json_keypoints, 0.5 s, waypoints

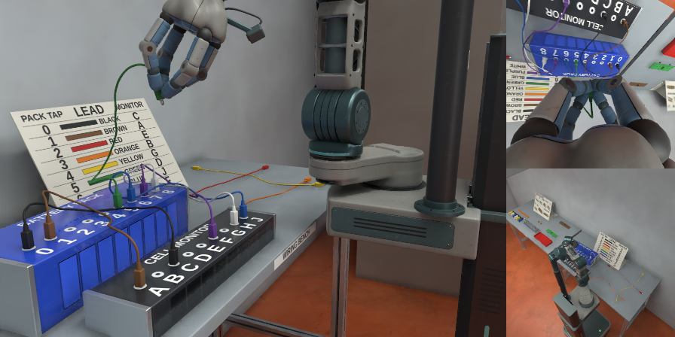R 341 449 325, 37 26 -89, 40 82 40, 4, tips 0 -6 157, 10 0 158, 0 17 155, -17 0 155. Base. Camera -119 1043 360, 45 -87 -23, -89 -46 -1
{"arm": {"points": [297.5, 417.8, 432.7, 336.6, 439.3, 320.7, 346.1, 458.7, 330.2], "thumb": [0.0, -5.6, 156.7], "index": [10.3, 0.0, 157.6], "middle": [0.0, 17.0, 155.4], "ring": [-16.9, 0.0, 155.4]}, "base": [0.0, 0.0, 0.000]}

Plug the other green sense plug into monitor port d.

{"arm": {"points": [211.0, 470.7, 242.1, 285.7, 473.0, 147.7, 295.2, 487.5, 157.7], "thumb": [0.0, 15.1, 142.3], "index": [-22.8, 0.0, 132.9], "middle": [0.0, -11.9, 136.8], "ring": [11.9, 0.0, 136.7]}}
